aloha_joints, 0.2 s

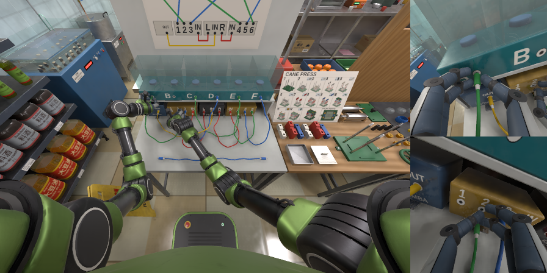R joints -36 28 76 11 -47 72, 724 177 877, 93 4 -36, 19 -90 39, 0, tips 0 1 144, 12 19 147, -12 6 143. L joints 18 21 107 49 -89 40, 726 302 991, 94 0 -33, -14 -91 -40, 13, tips 0 12 145, 12 -22 147, -12 -16 147. Torso joints 508. Base. Head 0 55. Camera 107 2 1503, 57 0 -82, 0 -100 0
[0.318, 0.374, 1.859, 0.854, -1.553, 0.701, 0.11, 0.000, 0.012, 0.145, 0.012, -0.022, 0.147, -0.012, -0.016, 0.147, -0.628, 0.495, 1.330, 0.199, -0.828, 1.265, 0.00, 0.000, 0.001, 0.144, 0.012, 0.019, 0.147, -0.012, 0.006, 0.143, 0.508, 0.000, 0.000, 0.000, -0.002, 0.958]

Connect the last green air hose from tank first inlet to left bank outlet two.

[0.333, 0.300, 1.887, 0.901, -1.448, 0.590, 0.09, 0.000, 0.012, 0.145, 0.012, -0.017, 0.147, -0.012, -0.016, 0.147, -0.628, 0.495, 1.331, 0.198, -0.829, 1.265, 0.00, 0.000, 0.009, 0.140, 0.012, 0.019, 0.147, -0.012, -0.007, 0.137, 0.508, 0.000, 0.000, 0.001, -0.002, 0.958]
